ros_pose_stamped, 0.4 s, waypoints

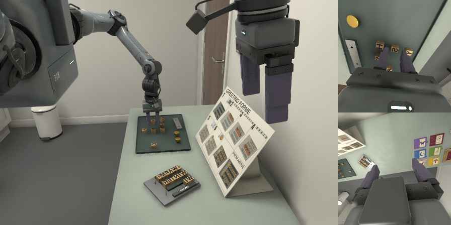R 512 -358 532, 15 -1 -99, -1 -100 1, 94. L 318 427 65, 0 0 -100, -100 -7 0, 34. Base. Camera 348 -714 697, 4 89 -45, 100 -6 -2
right_pose: {position: {x: 0.5120, y: -0.3579, z: 0.5324}, orientation: {x: 0.997, y: -0.004, z: 0.074, w: 0.006}}
right_gripper: {position: 0.0940}
left_pose: {position: {x: 0.3181, y: 0.4269, z: 0.0651}, orientation: {x: -0.732, y: 0.681, z: 0.000, w: 0.001}}
left_gripper: {position: 0.0341}
base: {forward: 0.0000, left: 0.0000, turn_left: 0.000}

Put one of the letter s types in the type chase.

right_pose: {position: {x: 0.5120, y: -0.3581, z: 0.5326}, orientation: {x: 0.997, y: -0.004, z: 0.073, w: 0.006}}
left_pose: {position: {x: 0.3157, y: 0.4371, z: 0.0493}, orientation: {x: -0.714, y: 0.700, z: -0.001, w: 0.000}}
base: {forward: 0.0000, left: -0.0002, turn_left: 0.000}
